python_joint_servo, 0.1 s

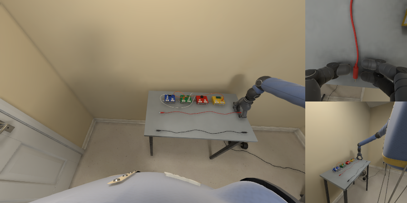R joints 63 60 -90 69 -64 -12 95, 732 -706 4, 1 -12 -99, 100 5 0, 20, tips 0 -22 158, 15 20 159, -15 21 160. Torso joints 876. Base. Camera 131 -5 904, 60 4 -80, 6 -100 -1
arm.servo_j([1.096, 1.048, -1.565, 1.200, -1.113, -0.203, 1.656])
arm.gripper.move(0.020)
arm.move_thumb(0.000, -0.022, 0.158)
arm.move_index(0.015, 0.020, 0.159)
arm.move_middle(-0.015, 0.021, 0.160)
torso.move(0.876)
base.move(0.000, 0.000, 0.000)

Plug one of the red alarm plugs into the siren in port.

arm.servo_j([1.095, 1.048, -1.566, 1.199, -1.113, -0.204, 1.656])
arm.gripper.move(0.012)
arm.move_thumb(0.000, -0.017, 0.158)
arm.move_index(0.015, 0.016, 0.160)
arm.move_middle(-0.015, 0.016, 0.160)
